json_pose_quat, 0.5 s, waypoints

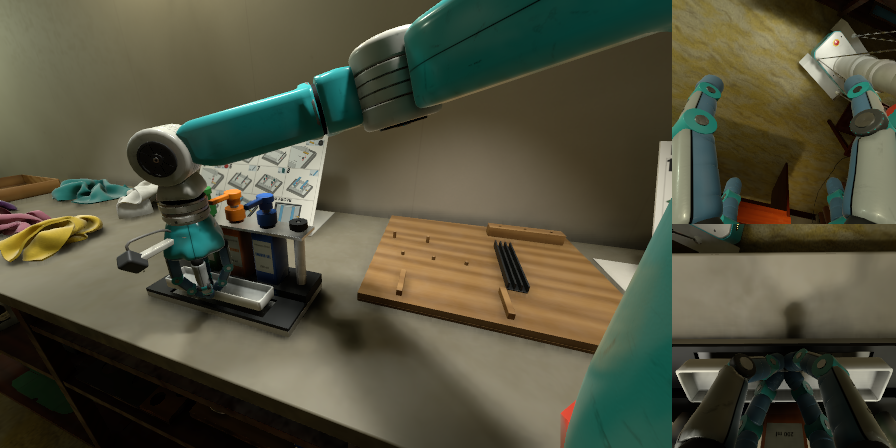R 533 -173 851, 2 -5 -100, 94 -35 3, 2, tips 0 -8 123, 8 0 122, 0 8 123, -8 0 123. L 347 301 1217, 0 0 -100, 0 -100 0, 126, tips 0 73 123, 73 0 123, 0 -73 123, -73 0 123. Base. Head -46 23. Camera 141 -66 1114, 64 -66 -39, -72 -70 0
{"right": {"position": [0.533, -0.173, 0.851], "rotation": [0.024, 0.822, 0.569, -0.006], "gripper": 0.002, "thumb": [0.000, -0.008, 0.123], "index": [0.008, 0.000, 0.122], "middle": [0.000, 0.008, 0.123], "ring": [-0.008, 0.000, 0.123]}, "left": {"position": [0.347, 0.301, 1.217], "rotation": [0.000, 1.000, -0.001, -0.002], "gripper": 0.126, "thumb": [0.000, 0.073, 0.123], "index": [0.073, 0.000, 0.123], "middle": [0.000, -0.073, 0.123], "ring": [-0.073, 0.000, 0.123]}, "base": [0.000, 0.000, 0.000], "head": [-0.797, 0.404]}

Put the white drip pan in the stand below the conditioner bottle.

{"right": {"position": [0.533, -0.176, 0.837], "rotation": [0.024, 0.824, 0.565, -0.007], "gripper": 0.000, "thumb": [0.000, 0.003, 0.116], "index": [-0.006, -0.002, 0.114], "middle": [-0.002, -0.008, 0.114], "ring": [0.007, -0.002, 0.114]}, "head": [-0.794, 0.403]}
